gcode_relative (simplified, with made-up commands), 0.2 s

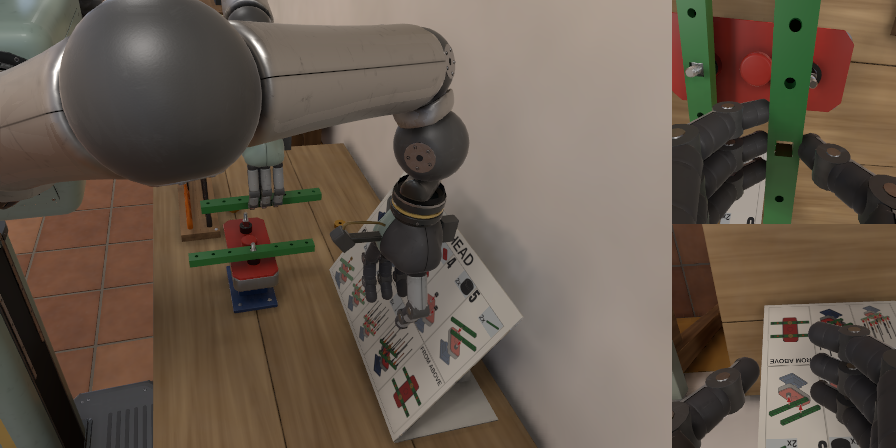R 504 -357 287, -1 1 -100, 0 100 1, 34, tips 0 -26 145, 23 25 147, 0 26 147, -23 25 147. L 401 39 212, 0 1 -100, 0 100 1, 16, tips 0 17 144, 23 -16 146, 0 -16 146, -23 -16 146. Base. Camera 259 -762 746, 28 76 -59, 95 -30 8

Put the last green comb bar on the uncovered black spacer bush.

T1 G91 G1 X0.0 Y0.0 Z0.0 A0.0 B0.0 C0.0 S34.1
T2 G91 G1 X-5.0 Y-3.6 Z-9.8 A0.0 B0.0 C0.0 S1.5
